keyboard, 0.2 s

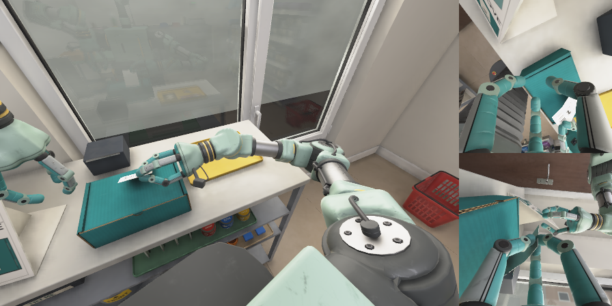R -212 320 295, -90 5 -44, -23 -90 37, 0, tips 0 -8 146, 6 4 146, -6 3 146. L -364 290 228, 0 100 0, -43 0 90, 39, tips 0 28 146, 24 -14 146, -24 -14 147. Base. Camera 1287, 0 65 76, 100 0 0

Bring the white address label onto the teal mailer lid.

R> d1 f6 s3
